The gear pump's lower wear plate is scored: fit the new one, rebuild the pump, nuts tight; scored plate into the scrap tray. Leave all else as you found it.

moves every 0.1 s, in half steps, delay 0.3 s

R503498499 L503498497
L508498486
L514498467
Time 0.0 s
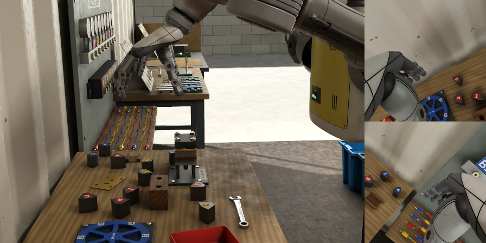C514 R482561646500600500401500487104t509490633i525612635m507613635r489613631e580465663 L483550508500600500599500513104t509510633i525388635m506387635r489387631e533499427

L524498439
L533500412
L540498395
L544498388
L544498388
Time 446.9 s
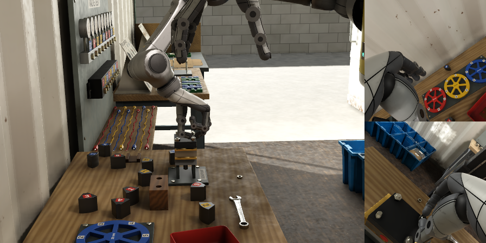C514 R508593562500600501600500509000t518540622i519563623m507547575r489544567e526491604 L515520429500600500600500500104t509510633i525388635m506387635r489387631e602473366

R502504505497616501500
R502504505497616501500
R503504503498616499500
R503504503500616500500
R503504503499616502500
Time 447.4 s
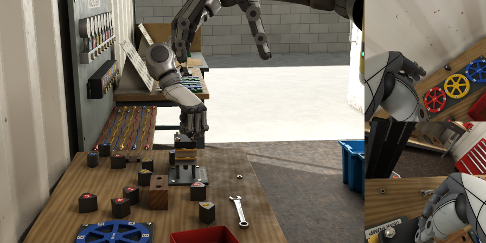C514 R507593562501600501558500419000t518540622i519563623m507547575r489544567e537492626 L515520429500600500600500500104t509510633i525388635m506387635r489387631e602472366

R503504503499616502500
R504504502497616501500
R503502499497614501500e495474487
R502502501499614502500e491508492
R504504502501616503500i500497499r500500499e488552502
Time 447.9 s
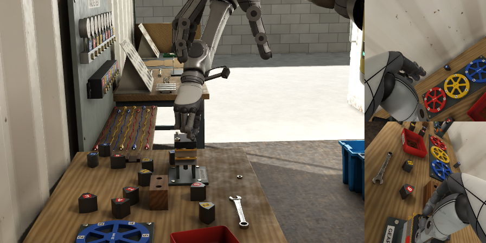C514 R507593563501600500459501409000t518539622i519563623m507547575r489544567e550486641 L515520429500600500600500500104t509510633i525388635m506387635r489387631e602472366

R506504502502616501500t501508498e477576492
R506504502503614499500t501508498
R504504502503614499500e439550435
R504504500502616501500t501507499e433542417
R503502499502614501500
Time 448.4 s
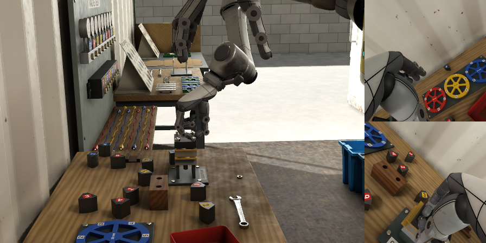C514 R507593563500600499401500489000t518539622i519562623m507547575r489544566e548491640 L515520429500600500600500500104t509510633i525388635m506387635r489387631e602472366

R503502499502600501500e451528427
R502502501503582499500
R502502501503550499500
hold
R501502503502504501500
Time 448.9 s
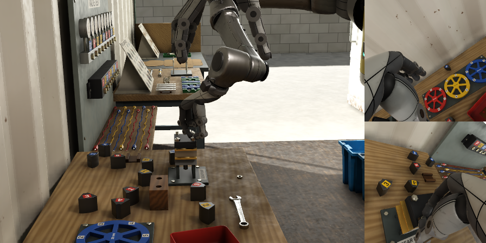C514 R508593563500600499439501579000t518540623i519562623m507547575r489544566e533501621 L515520429500600500600500500104t509510633i525388635m506387635r489387631e602473366

hold
hold
R501500503500500500500
hold
hold
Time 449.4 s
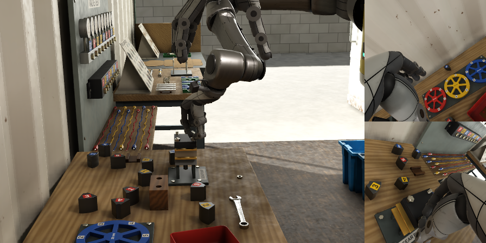C514 R508593563500600500446500584000t518540623i519562624m507547575r489544566e532502619 L515520429500600500600500500104t509510633i525388635m506387635r489387631e602473366

hold
R501500503500502500500t500505498
R499502502500504500500t500502499i500498499
R499502502500502500500t500499500i500501500
R499500502500496500500
R501498503500490500500t500499500i500502500
R501496503500482500500t500499500
R501494503500458500500t500497500i500503500
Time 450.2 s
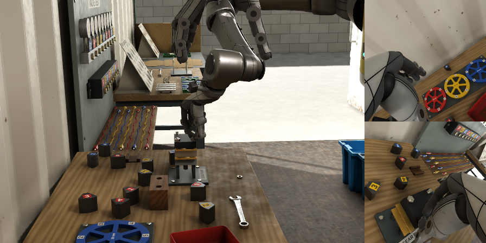C514 R508593563500600500447500585000t518539623i519563624m507547575r489544566e532502619 L515520429500600500600500500104t509510633i525388635m506387635r489387631e602473366

R503492503499432502500t499493500i499506500m500500501r500500501e525476543
R503494503499406502500i499505500m500500503r500499503e540470563
R503496503498388499500t499497499i499502500m500500504r500499504
R503498503498382499500m499500504e569474582
R501498503497380501500r500500502
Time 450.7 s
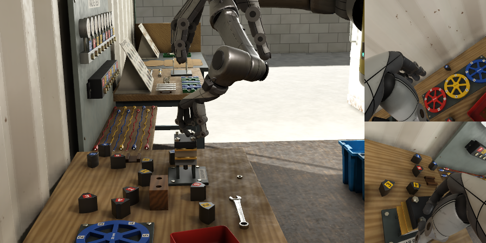C514 R507592563500600500414500551009t517533623i518569623m507547576r489544567e537498627 L515520429500600500600500500104t509510633i525388635m506387635r489387631e602472366

R501498503497380501500e565466563
R501498503497380501500m500500501r500500501
R502498501498380499500
R500498500496380498500
R498496499496380498500
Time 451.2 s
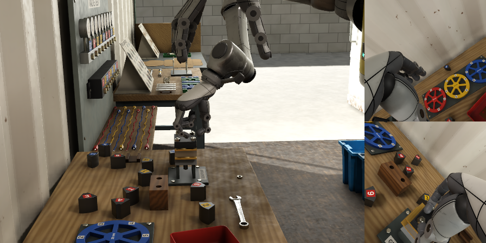C514 R507592563500600501414500448009t517533622i518569624m506547580r489543571e552490644 L515520429500600500600500500104t509510633i525388635m506387635r489387631e602473366

R500496500498382499500e451476442
R501494498498382499500e447508445
R502498501501382498500e449542452
R503498503502380496500
R503500503503380497500
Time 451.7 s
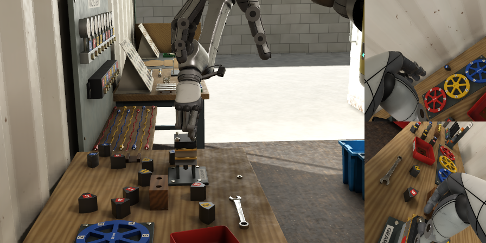C514 R507592562499600499505499400009t517533622i518569624m507547580r489543571e546483635 L515520429500600500600500500104t509510633i525388635m506387635r489387631e602473366

R503498499501380498500
R503498497501380498500e445526409
R503498497503382499500
R503498499504382500500
R503496499503382499500
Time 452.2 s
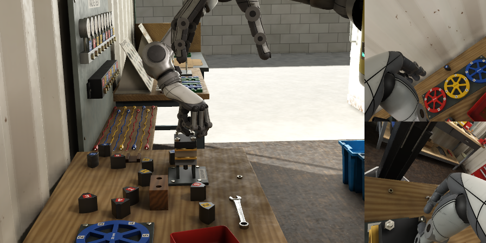C514 R507592563500600499585500448009t517533622i518569624m507547580r489543571e534489621 L515520429500600500600500500104t509510633i525388635m506387635r489387631e602472366

R503498499503380499500
R504500500503380499500
R504502502502384501500
R504504502502394501500
R504504502502412501500e496472453
